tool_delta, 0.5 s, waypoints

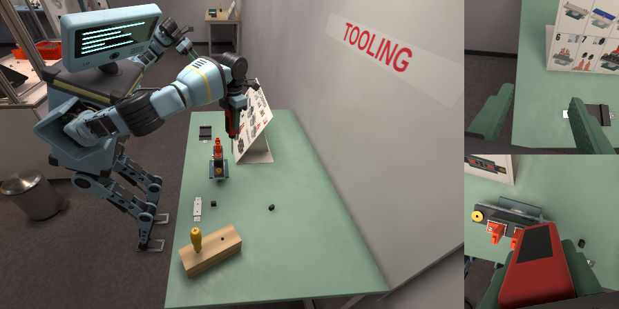R 6 444 681, 0 100 0, 55 0 -84, 42. L -185 403 1236, 65 76 -6, -9 0 -100, 58. Base. Camera 1590, 1 66 75, 100 -1 0

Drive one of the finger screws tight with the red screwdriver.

R511401489500500498490 L500500500 B500500500
